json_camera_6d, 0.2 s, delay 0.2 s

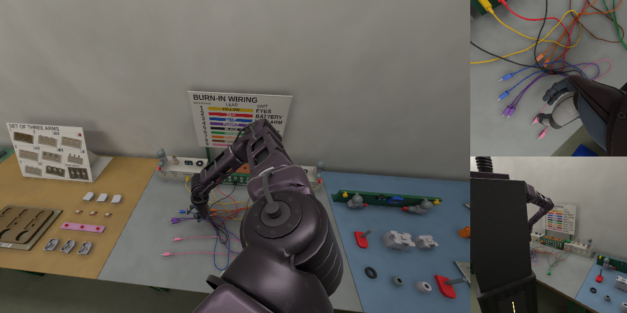R -178 238 717, -72 56 41, 69 53 50, 23, tips 12 21 104, 20 57 105, 6 57 105, -9 34 55, -18 33 50. Base. Head -60 46. Camera 793, 0 -69 -72
{"arm": {"position": [-0.178, 0.238, 0.717], "rotation": [-0.065, -0.641, 0.765, 0.688, 0.526, 0.500], "gripper": 0.023, "thumb": [0.012, 0.021, 0.104], "index": [0.020, 0.057, 0.105], "middle": [0.006, 0.057, 0.105], "ring": [-0.009, 0.034, 0.055], "little": [-0.018, 0.033, 0.050]}, "base": [0.000, 0.000, 0.000], "head": [-1.046, 0.804]}

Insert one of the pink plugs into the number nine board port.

{"arm": {"position": [-0.176, 0.238, 0.717], "rotation": [-0.065, -0.641, 0.765, 0.687, 0.527, 0.500], "gripper": 0.024, "thumb": [0.012, 0.020, 0.104], "index": [0.020, 0.057, 0.105], "middle": [0.006, 0.058, 0.105], "ring": [-0.009, 0.034, 0.055], "little": [-0.017, 0.033, 0.050]}, "base": [-0.071, -0.027, 0.153], "head": [-1.044, 0.805]}
